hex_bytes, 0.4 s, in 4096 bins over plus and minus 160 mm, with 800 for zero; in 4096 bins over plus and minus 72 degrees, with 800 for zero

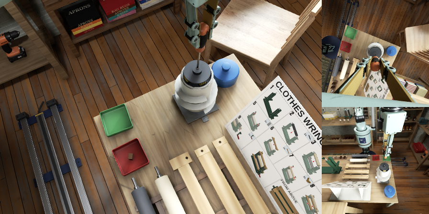R 55 600 476, 0 100 0, 78 0 63, 32. Camera 1034, -8 91 41, 100 8 0

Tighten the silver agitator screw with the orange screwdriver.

7FF7FA80E7FA7FFBF2FFF
